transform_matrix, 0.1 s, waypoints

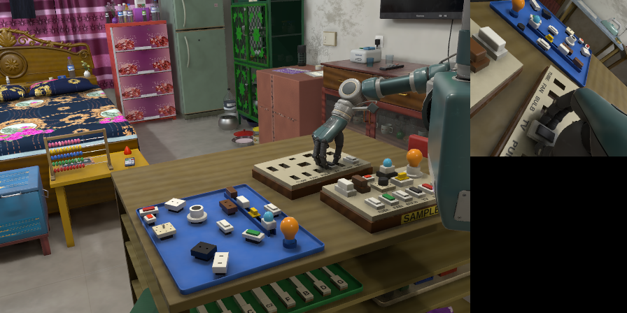R 336 -505 59, -1 0 -100, 68 74 -1, 25, tips 15 26 124, 24 66 125, 7 67 125, -10 42 56, -22 42 51. Base. Camera 189 749 528, 32 -89 -33, -95 -32 -6
matrix: -0.737 0.675 -0.009 0.336 0.675 0.737 0.002 -0.505 0.008 -0.005 -1.000 0.059; gripper: 0.025; thumb: 0.015 0.026 0.124; index: 0.024 0.066 0.125; middle: 0.007 0.067 0.125; ring: -0.010 0.042 0.056; little: -0.022 0.042 0.051
base: 0.000 0.000 0.000

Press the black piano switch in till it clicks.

matrix: -0.744 0.668 0.004 0.339 0.668 0.744 0.002 -0.503 -0.001 0.004 -1.000 0.071; gripper: 0.037; thumb: 0.015 0.021 0.124; index: 0.024 0.073 0.125; middle: 0.007 0.073 0.125; ring: -0.010 0.041 0.059; little: -0.022 0.040 0.054
base: 0.000 0.000 0.001
